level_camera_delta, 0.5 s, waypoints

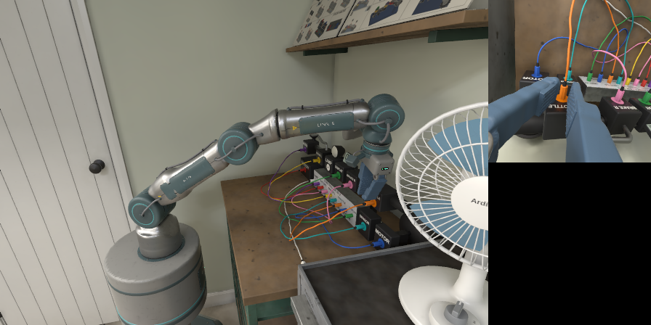R 328 377 696, 0 97 23, -6 -23 97, 16. Base. Camera 568, -3 35 94, 100 7 0

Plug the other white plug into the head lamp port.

R420497477506564499503 B500500500
